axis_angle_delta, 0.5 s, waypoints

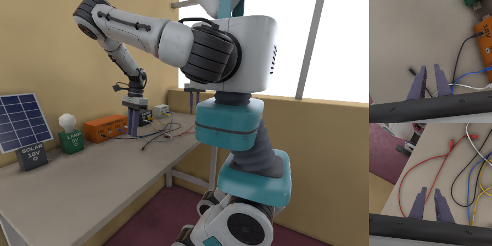R 343 -334 104, -7 16 -98, 94 35 0, 21. L 463 65 68, 4 17 -98, 98 -21 0, 21. Base. Camera -94 585 352, 46 -84 -30, -87 -48 2

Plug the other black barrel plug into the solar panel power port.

right position: 0.0 0.0 0.0
left position: -5.7 -1.6 -1.9; rotation: -0.01 0.01 1.00 25.8
base: 0.0 0.0 0.0
